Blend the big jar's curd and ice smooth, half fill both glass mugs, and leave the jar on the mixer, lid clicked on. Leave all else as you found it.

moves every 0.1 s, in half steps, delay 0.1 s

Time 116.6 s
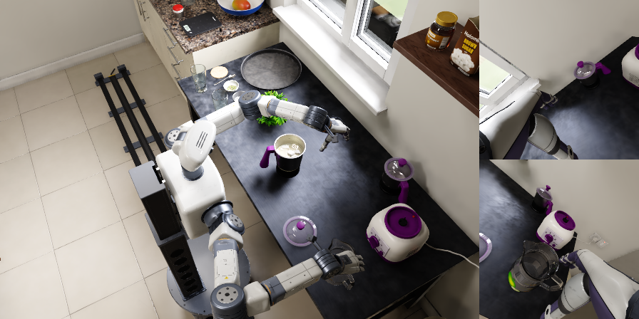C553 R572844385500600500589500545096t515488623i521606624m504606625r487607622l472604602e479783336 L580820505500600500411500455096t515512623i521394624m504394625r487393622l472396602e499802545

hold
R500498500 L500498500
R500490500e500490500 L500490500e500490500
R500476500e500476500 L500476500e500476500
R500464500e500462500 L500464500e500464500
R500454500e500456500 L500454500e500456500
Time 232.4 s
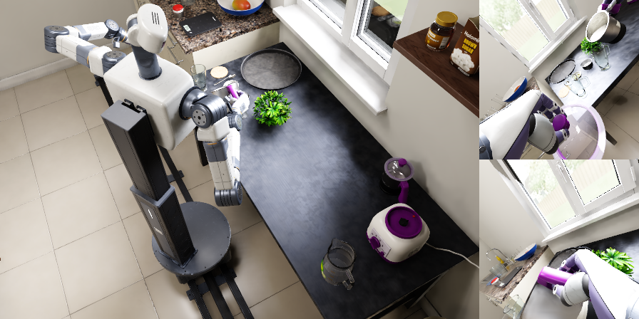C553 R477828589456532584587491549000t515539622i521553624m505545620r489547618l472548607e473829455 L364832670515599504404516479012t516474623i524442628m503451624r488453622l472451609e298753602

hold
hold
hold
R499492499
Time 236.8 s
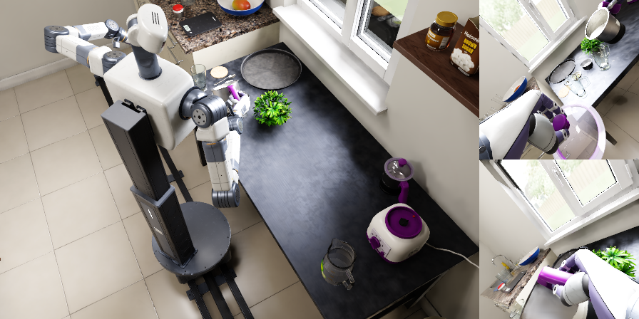C553 R478827588455524586587492548000t515539622i521553624m505545620r489547618l472548608e471828453 L364832670515599504404516479012t516473623i524442628m503451624r488453622l472451609e298753602

hold
hold
hold
hold
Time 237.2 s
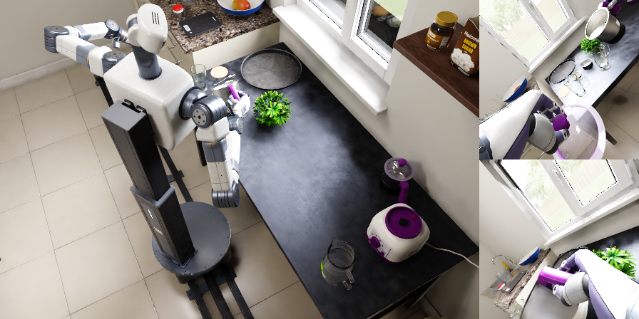C553 R478827588455524586587492548000t515539622i521553624m505545620r489547618l472548608e471828453 L364832670515599504404516479012t516473623i524442628m503451624r488453622l472451609e298753602

hold
hold
hold
hold
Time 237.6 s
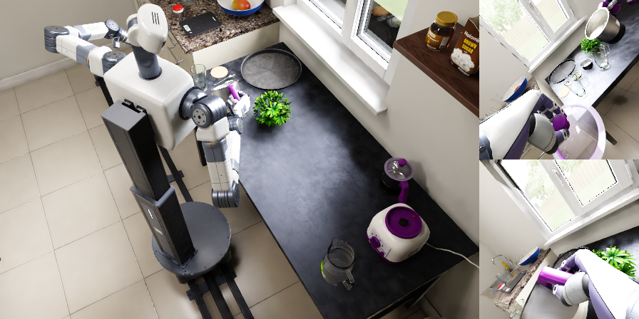C553 R478827588455524586587492548000t515539622i521553624m505545620r489547618l472548608e471828453 L364832670515599504404516479012t516473623i524442628m503451624r488453622l472451609e298753602

hold
hold
hold
hold
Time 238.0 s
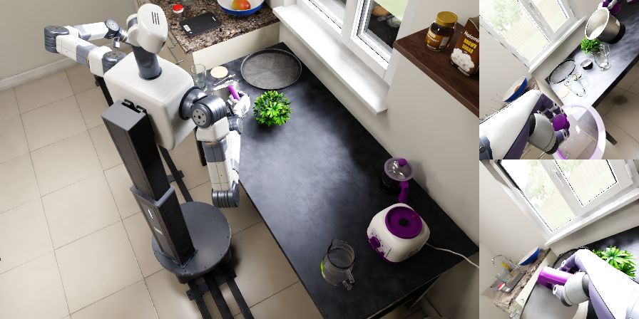C553 R478827588455524586587492548000t515539622i521553624m505545620r489547618l472548608e471828453 L364832670515599504404516479012t516473623i524442628m503451624r488453622l472451609e298753602

hold
hold
hold
hold
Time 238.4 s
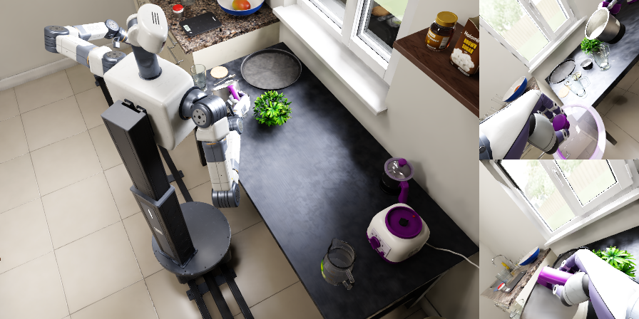C553 R478827588455524586587492548000t515539622i521553624m505545620r489547618l472548608e471828453 L364832670515599504404516479012t516473623i524442628m503451624r488453622l472451609e298753602

hold
hold
hold
hold
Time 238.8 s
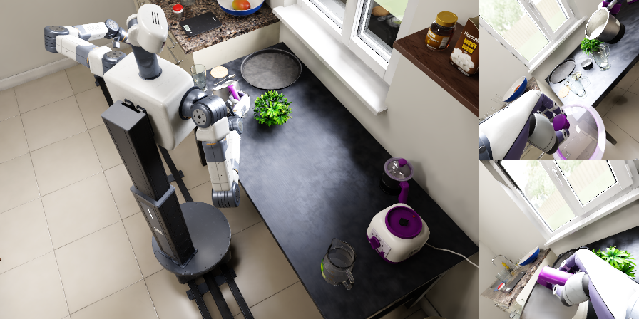C553 R478827588455524586587492548000t515539622i521553624m505545620r489547618l472548608e471828453 L364832670515599504404516479012t516473623i524442628m503451624r488453622l472451609e298753602

Rt505533483l502499499
hold
hold
hold
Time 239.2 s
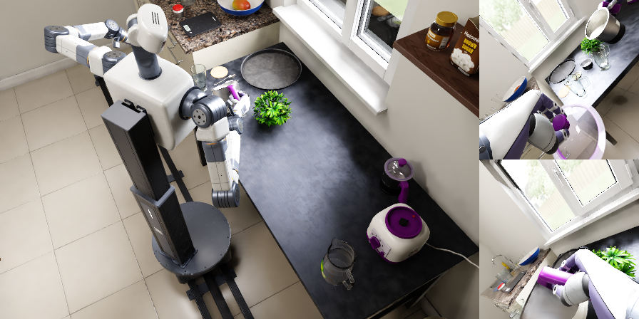C553 R478827588455524586587492548000t515539622i521553624m505545620r489547618l473548607e471828453 L364832670515599504404516479012t516473623i524442628m503451624r488453622l472451609e298753602

hold
hold
hold
Rl500499500
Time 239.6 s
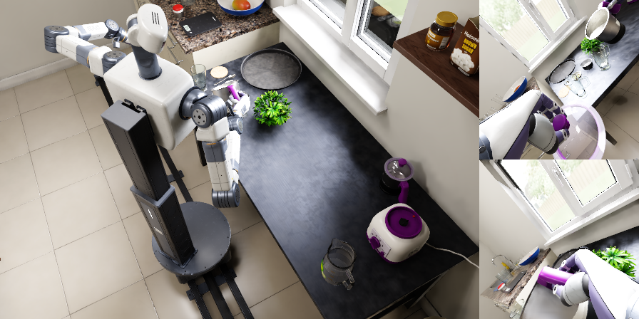C553 R478827588455524586587492548000t515539622i521553624m505545620r489547618l474548607e471828453 L364832670515599504404516479012t516473623i524442628m503451624r488453622l472451609e298753602

hold
hold
hold
hold
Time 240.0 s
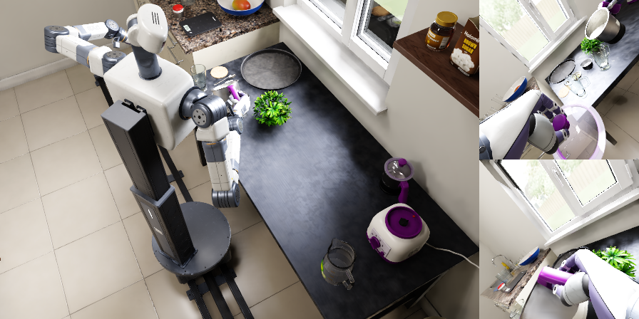C553 R478827588455524586587492548000t515539622i521553624m505545620r489547618l473548607e471828453 L364832670515599504404516479012t516473623i524442628m503451624r488453622l472451609e298753602

hold
hold
hold
hold
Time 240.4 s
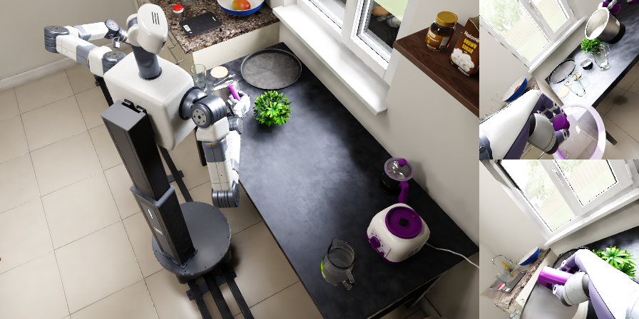C553 R478827588455524586587492548000t515539622i521553624m505545620r489547618l473548607e471828453 L364832670515599504404516479012t516473623i524442628m503451624r488453622l472451609e298753602

R496494504499502499500
R490494510496502496500
R489492514493500493500
R489492514491500494500
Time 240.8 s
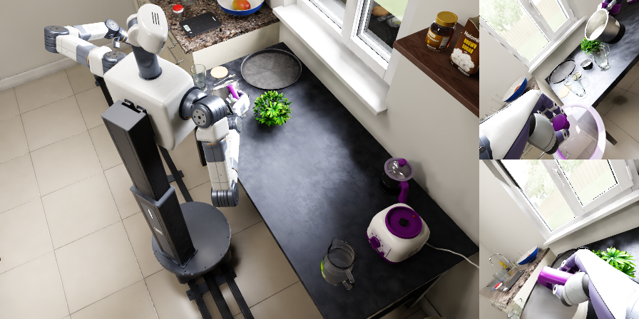C553 R477827589456527586588491547000t515539622i521553624m505545620r489547618l473548607e470829454 L364832670515599504404516479012t516473623i524442628m503451624r488453622l472451609e298753602

R490490513491500494500l500499500
R490488510491500494500
R492486509490500493500
R494486506490500493500
